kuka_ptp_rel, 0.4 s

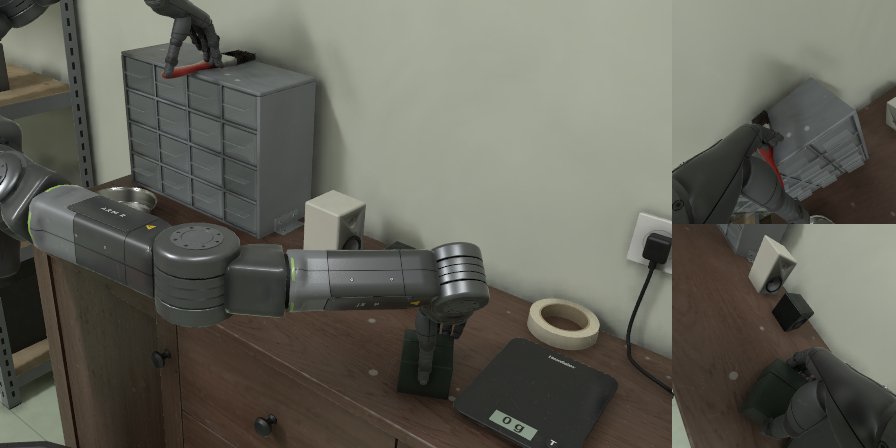R joints -40 91 47 46 128 -79 -77, 376 -709 45, 0 0 -100, 87 50 0, 74, tips 17 3 125, 21 92 126, 4 92 125, -13 91 122, -28 90 109. L joints 133 0 -80 75 83 -98 74, 495 -97 326, 0 0 -100, -100 0 0, 96, tips 15 12 123, 21 -106 124, 4 -106 125, -13 -107 122, -28 -104 102. Torso joints 176. Camera -362 -1068 664, 72 52 -46, 61 -79 6

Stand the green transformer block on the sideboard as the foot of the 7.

R: PTP_REL {A1 3.96, A2 -8.66, A3 13.00, A4 17.03, A5 -17.56, A6 -2.80, A7 16.84}
R: GRIP(59.6)
R: SET_thumb({thumb_x -1.1, thumb_y 0.5, thumb_z -0.8})
R: SET_index({index_x 0.3, index_y -1.0, index_z -0.5})
L: PTP_REL {A1 -0.15, A2 0.19, A3 -0.04, A4 0.34, A5 -0.02, A6 0.07, A7 0.17}
SET_torso({t1 1.0})
